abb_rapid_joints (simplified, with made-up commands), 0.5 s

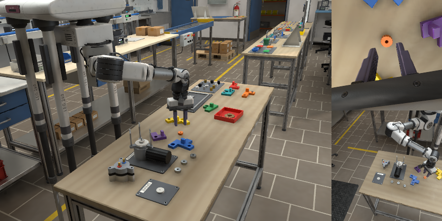R joints 36 101 -102 128 92 -74 -53, 578 160 64, 0 -1 -100, -60 -80 1, 33. Torso joints 665. Base. Camera 1315 -788 628, -60 70 -39, 76 64 -4
MoveAbsJ [36.5,101.4,-102.3,128.3,91.7,-73.9,-53.2], v10, fine, tool0;
g_MoveTo 33.0;
Set_torso [665.5];
Set_base [0.0,0.0,0.0];

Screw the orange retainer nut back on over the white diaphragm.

MoveAbsJ [35.2,98.0,-107.1,127.3,86.2,-72.1,-51.9], v80, fine, tool0;
Set_base [0.0,-0.1,0.0];
